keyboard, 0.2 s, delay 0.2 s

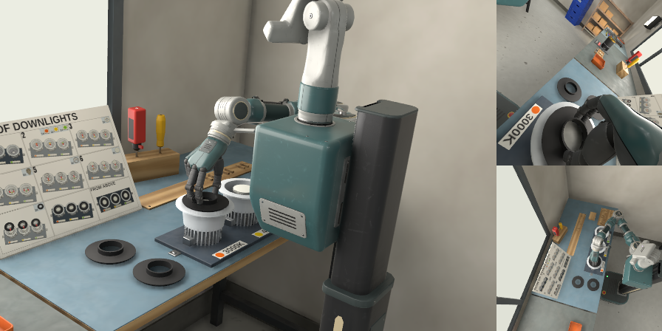R -55 545 1308, 0 100 0, -57 0 -82, 52, tips 16 11 125, 24 77 125, 6 78 125, -10 43 56, -22 42 51. Base. Camera 664, 3 33 94, 100 -9 0

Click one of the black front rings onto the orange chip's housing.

> f6 x15
